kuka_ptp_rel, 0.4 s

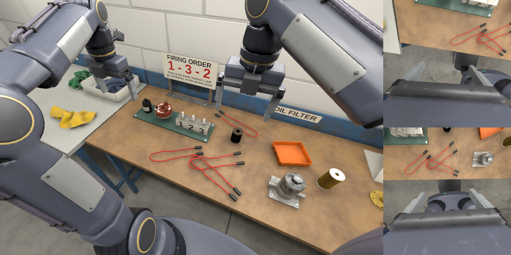R joints -41 28 12 59 -19 109 49, 377 15 442, 0 0 -100, 0 -100 0, 110. L joints 12 4 0 71 -20 100 -16, 378 407 397, 0 0 -100, 0 -100 0, 110. Torso joints 559. Base. Head 20 48. Camera 46 26 711, 63 24 -74, 35 -94 0

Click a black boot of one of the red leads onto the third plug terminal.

R: PTP_REL {A1 0.05, A2 -0.15, A3 0.00, A4 0.06, A5 0.02, A6 0.03, A7 -0.06}
L: PTP_REL {A1 -0.09, A2 -0.14, A3 0.07, A4 0.13, A5 -0.05, A6 0.03, A7 0.13}
SET_base({forward 42.7, left 102.3, turn_left 0.69})
